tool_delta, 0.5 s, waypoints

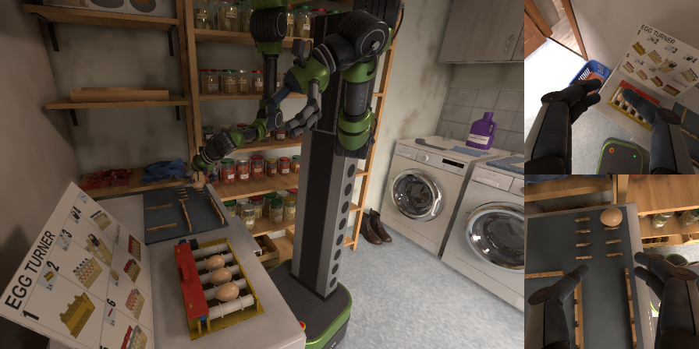R -249 427 983, -24 82 52, 92 1 40, 64, tips 0 -41 145, 12 39 146, -12 39 147. L 40 88 474, -43 71 -55, -79 0 61, 29, tips 0 24 146, 12 -23 146, -12 -23 147. Base. Camera 1388, 1 37 93, 100 -2 0

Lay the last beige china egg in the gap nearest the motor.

R571511570501522500499t500500500i500500500m500500500 L500500500500500500501t500500500i500500500m500501500 B500500500
